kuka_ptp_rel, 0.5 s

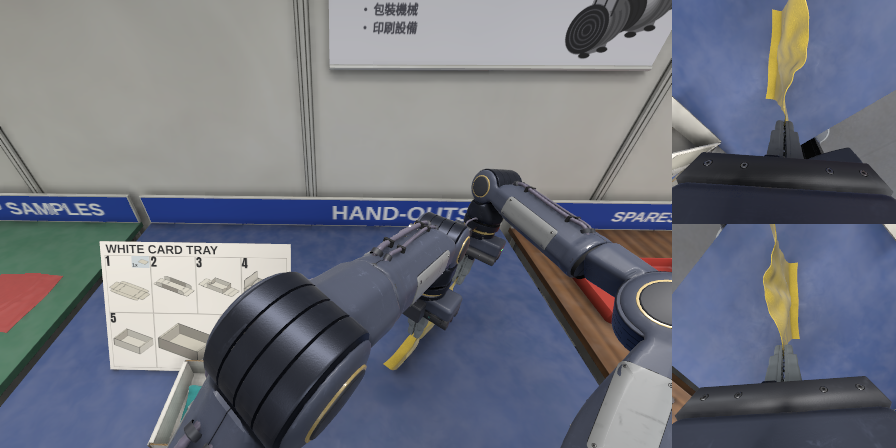R joints 29 50 54 60 -47 97 -122, 556 -281 980, -15 15 -98, 67 74 1, 2. L joints -64 55 -31 71 11 73 -4, 416 -155 986, 0 0 -100, -67 -74 0, 1. Torso joints 483. Base. Camera 60 -2 1511, 80 0 -61, 0 -100 0

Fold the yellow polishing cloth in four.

R: PTP_REL {A1 4.91, A2 -1.77, A3 0.27, A4 5.54, A5 0.57, A6 -3.17, A7 -0.93}
R: GRIP(0.0)
L: PTP_REL {A1 -1.93, A2 1.81, A3 0.98, A4 0.73, A5 0.74, A6 -1.99, A7 2.46}
L: GRIP(0.0)
